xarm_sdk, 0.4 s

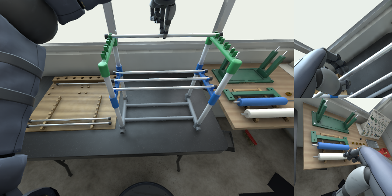R 381 -440 343, 0 0 -100, 88 -48 0, 96, tips 15 -12 123, 21 106 124, 4 106 125, -13 107 122, -28 104 102. L 614 -10 427, 0 1 -100, -99 -11 0, 17, tips 15 -31 124, 24 -63 125, 6 -63 125, -10 -41 62, -21 -39 57. Base. Head 6 49. Camera 128 7 610, 66 6 -75, 10 -100 0
right.set_servo_cartesian([380.7, -440.0, 343.1, -179.8, 0.0, 61.2])
right.set_gripper_position(850)
right.move_thumb(14.9, -12.0, 123.1)
right.move_index(21.1, 105.6, 124.2)
right.move_middle(4.0, 106.3, 125.3)
right.move_ring(-12.5, 106.7, 121.6)
right.move_little(-28.1, 104.4, 102.2)
left.set_servo_cartesian([614.5, -9.6, 426.6, -179.8, 0.8, -83.7])
left.set_gripper_position(150)
left.move_thumb(15.0, -30.9, 124.3)
left.move_index(23.7, -62.7, 125.0)
left.move_middle(6.5, -62.9, 125.2)
left.move_ring(-10.2, -40.5, 61.8)
left.move_little(-21.4, -39.5, 57.2)
base.move(0.0, 0.0, 0.0)
head.move(5.6, 48.8)

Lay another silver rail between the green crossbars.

right.set_servo_cartesian([380.6, -440.0, 343.2, -179.8, 0.0, 61.2])
left.set_servo_cartesian([616.0, -0.6, 465.9, -179.8, 0.8, -83.7])
left.set_gripper_position(154)
left.move_thumb(15.1, -30.6, 124.4)
left.move_index(23.7, -63.5, 125.0)
left.move_middle(6.5, -63.0, 125.2)
left.move_ring(-10.2, -40.4, 64.7)
left.move_little(-20.8, -38.9, 59.4)
head.move(5.7, 48.7)
